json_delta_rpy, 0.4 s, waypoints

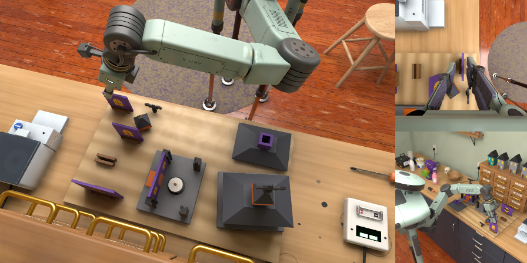R 706 -156 133, 12 -40 -91, -96 -27 0, 24. Base. Camera 920 242 713, -35 -21 -91, -51 86 -1

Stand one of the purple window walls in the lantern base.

{"arm": {"position": {"x": -2.6, "y": -6.5, "z": -3.7}, "rotation": {"roll": -0.2, "pitch": 0.1, "yaw": 0.0}}, "base": {"forward": 0.2, "left": -0.1, "turn_left": 0.0}}
